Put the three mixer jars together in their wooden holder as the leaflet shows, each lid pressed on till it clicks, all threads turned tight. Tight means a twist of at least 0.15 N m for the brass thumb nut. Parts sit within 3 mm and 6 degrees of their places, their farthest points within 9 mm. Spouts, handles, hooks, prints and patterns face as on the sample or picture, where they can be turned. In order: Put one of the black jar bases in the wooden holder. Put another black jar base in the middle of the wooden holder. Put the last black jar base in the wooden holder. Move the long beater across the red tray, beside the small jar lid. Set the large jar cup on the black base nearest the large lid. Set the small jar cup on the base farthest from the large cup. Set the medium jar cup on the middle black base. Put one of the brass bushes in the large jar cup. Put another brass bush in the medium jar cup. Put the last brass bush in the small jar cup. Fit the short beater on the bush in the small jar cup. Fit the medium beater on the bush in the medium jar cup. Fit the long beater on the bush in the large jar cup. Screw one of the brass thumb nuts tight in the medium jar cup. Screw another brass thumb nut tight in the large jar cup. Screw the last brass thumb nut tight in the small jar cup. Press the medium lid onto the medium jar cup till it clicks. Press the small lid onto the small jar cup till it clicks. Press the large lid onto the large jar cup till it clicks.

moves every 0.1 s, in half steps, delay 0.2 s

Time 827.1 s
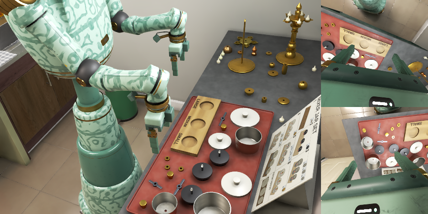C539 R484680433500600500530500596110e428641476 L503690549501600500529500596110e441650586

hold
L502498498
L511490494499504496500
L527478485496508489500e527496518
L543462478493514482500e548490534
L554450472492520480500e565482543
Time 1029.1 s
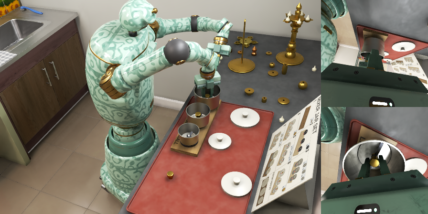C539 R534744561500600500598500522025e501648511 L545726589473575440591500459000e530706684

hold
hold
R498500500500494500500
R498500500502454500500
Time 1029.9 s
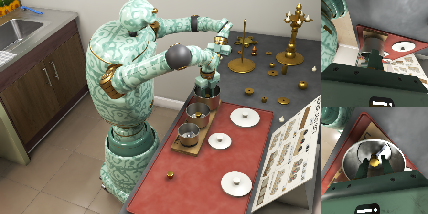C539 R534744560500600500580500559036e502652507 L546726589473575440591500459000e530706684

R500500500500384502500
R498500500500384500500
R498500500502386500500
R498500502500384500500
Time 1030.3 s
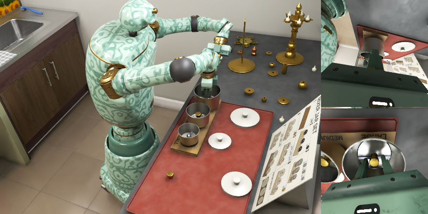C539 R534744560500600500510500600036e505661501 L546726589473575440591500459000e530706684

R500500502500386502500
R498500502500384502500
R498500500502384500500
R498500500502384500500
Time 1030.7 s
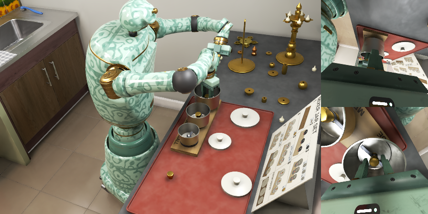C539 R534744561500600500433500574036e506671497 L546726589473575440591500459000e530706684

R500500500500384500500
R500500502500386500500
R498498502500386500500
R498498500500386500500
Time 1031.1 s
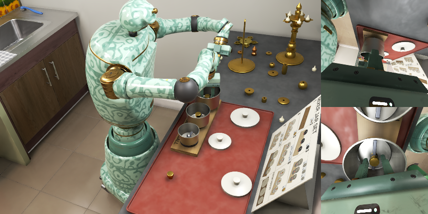C539 R534744560500600500400500500036e507680494 L546726589473575440591500459000e530706684

R500500500500386500500
R500500500500384500500
R498500502500384500500
R498500500500386500500e499548504
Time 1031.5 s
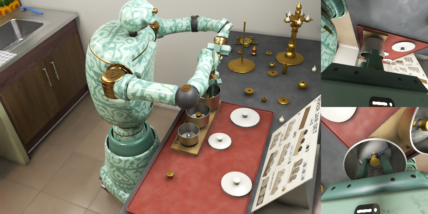C539 R534744560500600500432500426036e507688493 L546726589473575440591500459000e530706684

R498500502500384502500
R500500500500384502500
R500500502502384500500
R498500502502384500500
